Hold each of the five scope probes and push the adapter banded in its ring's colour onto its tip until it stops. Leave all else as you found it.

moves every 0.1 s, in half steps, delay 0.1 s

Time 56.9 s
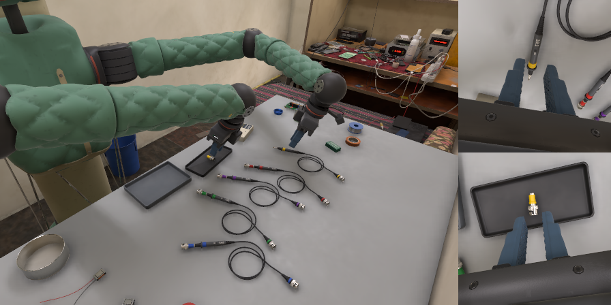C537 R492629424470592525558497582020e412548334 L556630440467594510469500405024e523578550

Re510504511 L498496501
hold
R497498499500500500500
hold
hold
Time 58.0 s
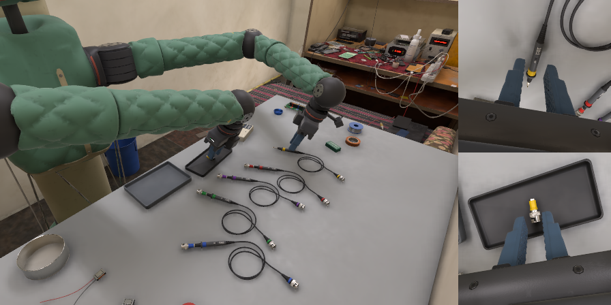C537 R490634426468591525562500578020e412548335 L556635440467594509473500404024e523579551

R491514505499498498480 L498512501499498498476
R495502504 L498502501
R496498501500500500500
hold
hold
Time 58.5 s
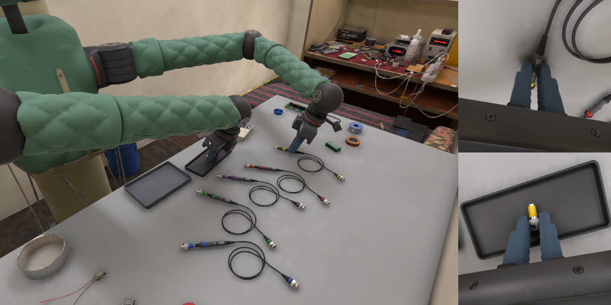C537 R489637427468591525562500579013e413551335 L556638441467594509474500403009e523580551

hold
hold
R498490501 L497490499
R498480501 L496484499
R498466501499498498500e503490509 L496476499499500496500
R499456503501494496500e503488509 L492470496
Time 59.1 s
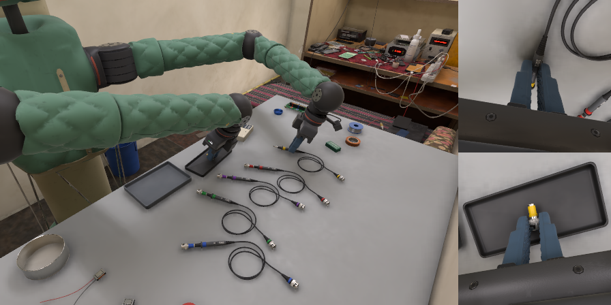C537 R489635427468591525562500579013e413550335 L556637440468594509474500403008e523580551

R506464504505478490500e507502508 L483474489499500496500
R513480506510458480500e513522506 L475484479
R523490511513434470500e515534505 L473492478
R530496513512418464500e521540512 L476496481
R533496516511408460500e522538513 L486496490
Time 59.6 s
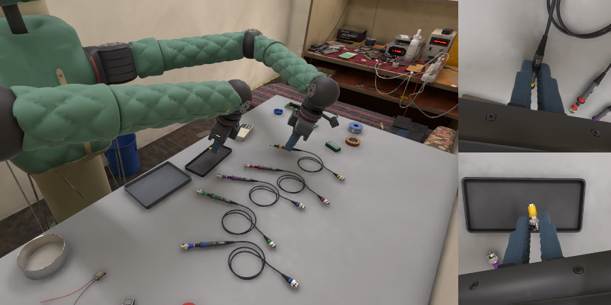C537 R493629428475595521527486595013e413549335 L552633436470595508474500404008e523579550

R534498518508404459500e520534514 L492496496
R534498518505398460500e521532518
R536496517499396462500e522532520
R535496515496398465500e519526519
R535498515492398467500e521520522
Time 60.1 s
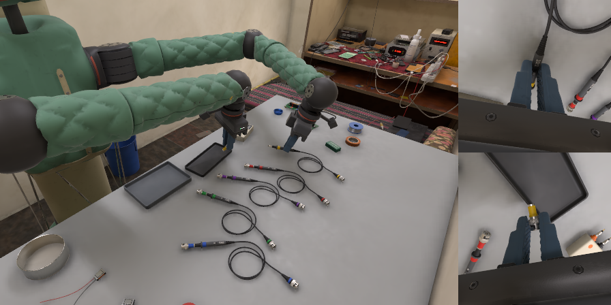C537 R503629433494599512438488577013e416556338 L551633436470595508474500403008e523579550

R533498516487400469500e520512525
R534496518483398470500e520510527
R536496517480396473500e522508530
R535496515477398477500e519504529
R533496516473400478500e516498528
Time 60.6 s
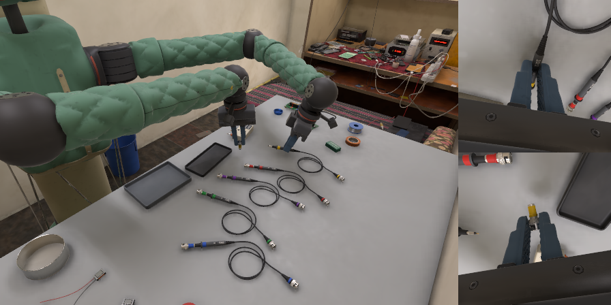C537 R513629437514599502401514494013e420557343 L550633436470595508474500403008e523578550

R533496516468400477500e518492532
R534498518463400481500e520490537
R535498515460404483500e521492539
R534504513463416486500e517492534
R529510511467430491500
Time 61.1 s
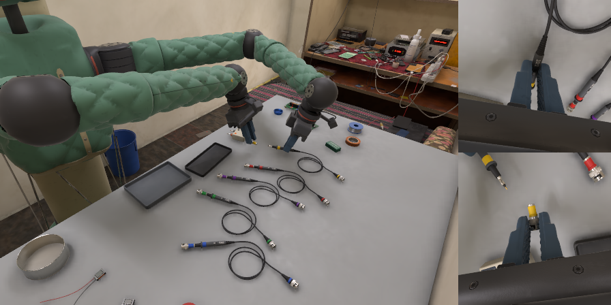C537 R523629441533594492447512416013e423552350 L551633436470595508474500403008e523579550

R525512504478454493500
R519512500488476496500
R512506498
R504500501497498499500
hold
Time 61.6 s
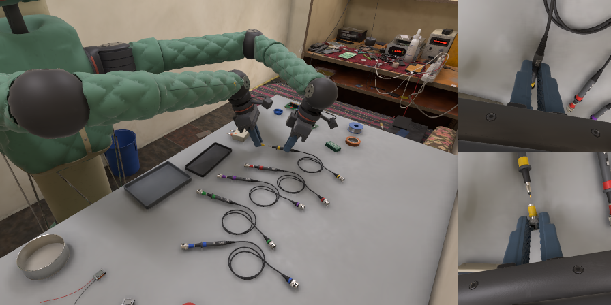C537 R529633442540591489474500403013e426552355 L551633436470595508474500403008e523579550

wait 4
R497496499
hold
R501496497
R507496495
R514496493
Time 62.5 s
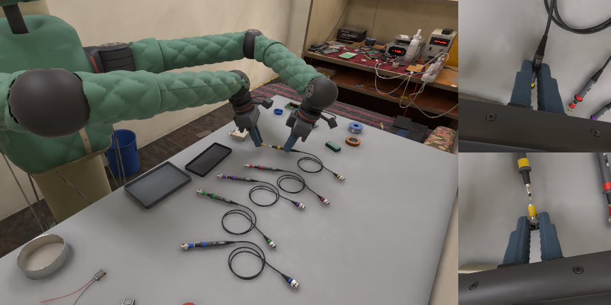C537 R529633441540591489474500403013e426551355 L551633436470595508474500403008e523579550

R521498493
R523498494
R523498494
R517496494
R513496495
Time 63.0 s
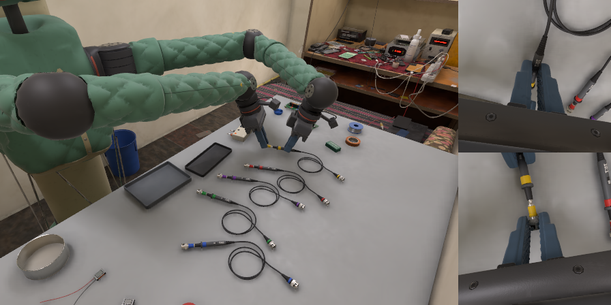C537 R534633440539591489474499403013e427553356 L551633435471595508474500403008e523578550

R508498497
hold
R499498498
R494496500
R492496501
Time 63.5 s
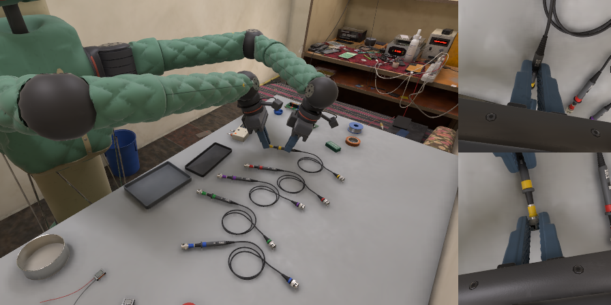C537 R535633440539591489474500403013e427554357 L551633435471595507474500403008e523578550

R492498501
R494498502
hold
R496496501
hold
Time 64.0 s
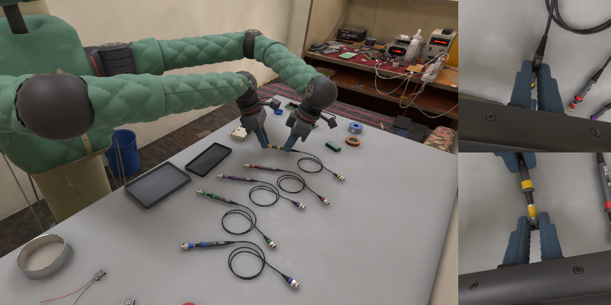C537 R534633440540591489474500403013e427554356 L550633436470595508474500403008e523579550

hold
R496496499500500500511
hold
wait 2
R498494501
R498488501
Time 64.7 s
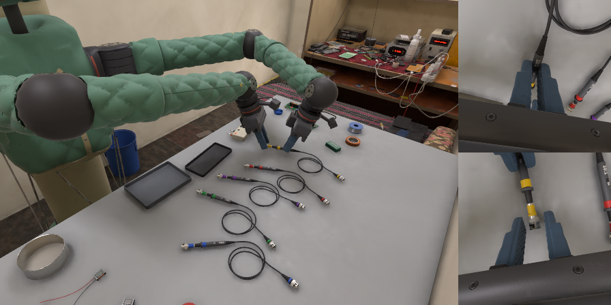C537 R534633440540591489474500403024e427554356 L551633436470595508474500403008e523579550

R498478501 L498496501
R496466501e500492506 L501496502
R496456499e501488508 L507496508
R496448499e500488506 L517496517
R487436498500500500540e493480498 L521498522
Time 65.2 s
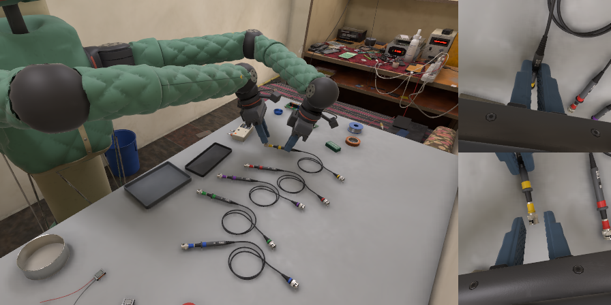C537 R534625440540591489474500403024e426550356 L552633437470595508474500403008e523579550

R467420497500500500540e483468487 L520504520
R445412494500500500540e473458478 L514512514
R427418492500500500540e468458469 L505518507
R427432492500500500525e468462471 L501518502500500500516
R445458494e481482481 L497510499
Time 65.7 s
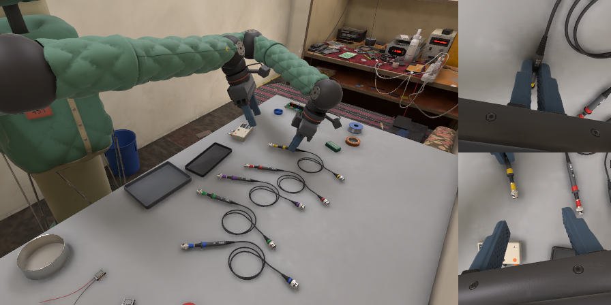C537 R522606438540591489474500403070e419538350 L556637440470595508474500403008e522579552

R467478497
R487490498 L500498500
R494494502 L498492501
L498482501
L499464503499500498500
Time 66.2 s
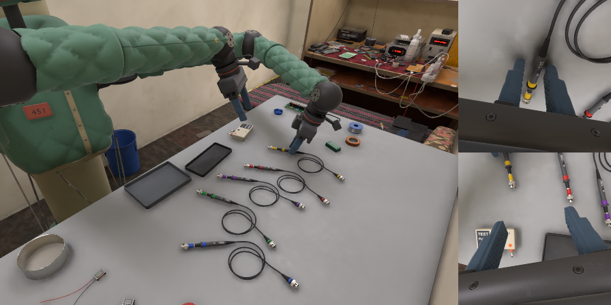C537 R516602438540591489474500403070e415534347 L556638440469595508474499403024e522580552

L503442503499500496500
L517424505499500492540e502480493
L533412509497500486540
L543414512496500482540
L543434514496500482527
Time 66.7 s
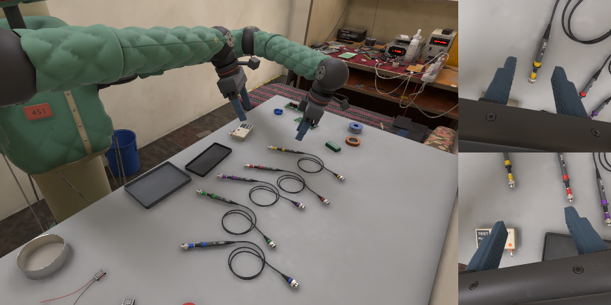C537 R516602438540591489474500403070e415534347 L562620442477597506474499403054e522576553

L533456509497500486500
R497498499 L517476507499500492500
L505488502
L500494500499500498500
hold
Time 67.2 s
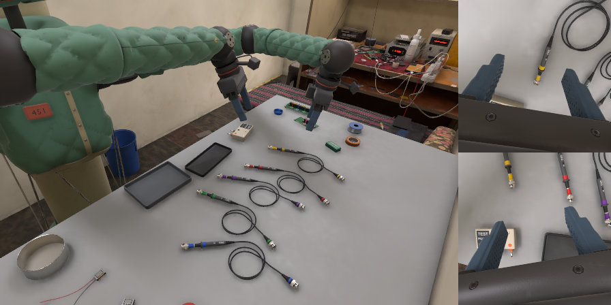C537 R516602438540591489474500403070e414534347 L568613444484599504474500403070e521575554

L496496501
hold
hold
hold
hold
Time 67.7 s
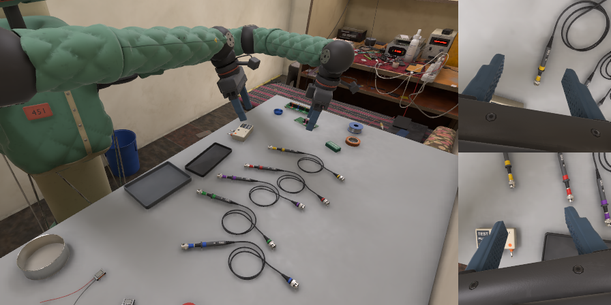C537 R516602438540591489474500403070e415534347 L568613444485599504474500403070e521575554

hold
hold
hold
hold
hold
